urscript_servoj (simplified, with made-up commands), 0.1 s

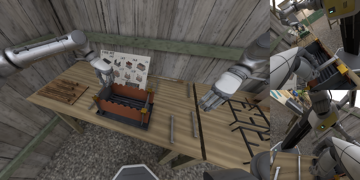R joints 60 106 -56 127 153 -77 -100, 363 -346 246, 3 22 -98, -59 79 16, 42, tips 14 22 134, 25 80 135, 7 79 135, -11 81 132. L joints 76 58 -62 104 124 -76 -52, 562 133 220, -6 4 -100, 39 92 1, 7, tips 16 -37 135, 26 -59 135, 6 -60 135, -11 -59 132. Torso joints 764. Base. Camera 135 -7 603, 69 -5 -72, -7 -100 0
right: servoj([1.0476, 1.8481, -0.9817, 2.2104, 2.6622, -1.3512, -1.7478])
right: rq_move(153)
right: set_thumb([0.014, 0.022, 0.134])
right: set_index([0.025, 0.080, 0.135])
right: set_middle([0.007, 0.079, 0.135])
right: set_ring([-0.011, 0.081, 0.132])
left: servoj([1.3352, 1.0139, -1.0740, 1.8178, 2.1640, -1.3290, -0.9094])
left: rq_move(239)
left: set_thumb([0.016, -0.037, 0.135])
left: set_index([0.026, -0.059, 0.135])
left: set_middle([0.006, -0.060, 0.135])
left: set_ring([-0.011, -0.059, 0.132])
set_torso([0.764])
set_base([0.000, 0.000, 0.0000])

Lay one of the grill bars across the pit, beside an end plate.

right: servoj([1.0495, 1.8499, -0.9804, 2.2105, 2.6645, -1.3528, -1.7471])
right: rq_move(152)
right: set_index([0.024, 0.080, 0.135])
right: set_ring([-0.011, 0.080, 0.132])
left: servoj([1.3097, 0.9967, -1.0859, 1.8248, 2.1434, -1.3233, -0.9403])
left: rq_move(255)
left: set_thumb([0.017, -0.063, 0.125])
left: set_index([0.022, -0.043, 0.128])
left: set_middle([0.006, -0.056, 0.133])
left: set_ring([-0.011, -0.054, 0.130])
set_torso([0.763])
